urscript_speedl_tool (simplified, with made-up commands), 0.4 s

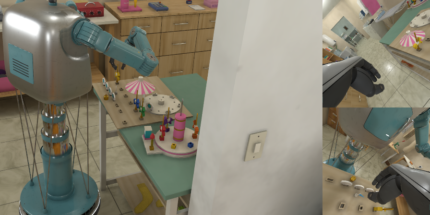R -172 896 1985, 4 100 7, -100 4 2, 22, tips 15 28 125, 21 65 126, 4 66 125. L -384 864 2333, 2 100 3, -96 3 -29, 18, tips 15 -30 124, 21 -63 125, 4 -63 125. Base. Camera 1084, 4 50 87, 100 -7 0

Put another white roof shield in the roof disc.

right: speedl(in_tool([-0.110, 0.140, 0.128, -0.11, 0.15, -0.79]), a=5)
right: rq_move(196)
right: set_thumb([0.000, 0.000, 0.000])
right: set_index([0.000, 0.000, 0.000])
right: set_middle([0.000, 0.000, 0.000])
left: speedl(in_tool([0.000, 0.000, 0.000, 0.00, 0.00, 0.00]), a=5)
left: rq_move(206)
left: set_thumb([0.000, 0.000, 0.000])
left: set_index([0.000, 0.000, 0.000])
left: set_middle([0.000, 0.000, 0.000])
set_base([0.000, 0.000, 0.000])
